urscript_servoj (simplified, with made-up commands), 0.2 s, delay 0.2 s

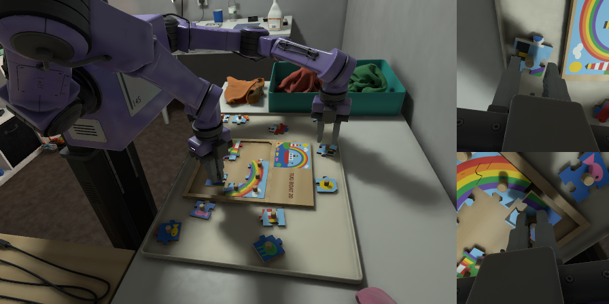R joints 135 24 41 133 -57 -54 129, 335 -104 62, 0 0 -100, -52 -85 0, 11. L joints 78 24 99 70 -66 -110 -15, 599 123 51, 0 0 -100, -100 9 0, 30. Torso joints 662. Base. Camera 575 -615 534, -29 76 -58, 95 29 -10
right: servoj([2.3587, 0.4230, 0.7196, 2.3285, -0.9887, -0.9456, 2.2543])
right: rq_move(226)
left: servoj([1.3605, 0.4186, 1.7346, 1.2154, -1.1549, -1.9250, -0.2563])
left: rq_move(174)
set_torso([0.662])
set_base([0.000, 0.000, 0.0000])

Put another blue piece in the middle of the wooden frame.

right: servoj([2.3401, 0.4162, 0.7071, 2.3242, -1.0148, -0.9203, 2.2587])
right: rq_move(237)
left: servoj([1.3564, 0.4148, 1.7318, 1.1952, -1.1690, -1.9088, -0.2708])
set_base([0.000, 0.000, -0.0002])
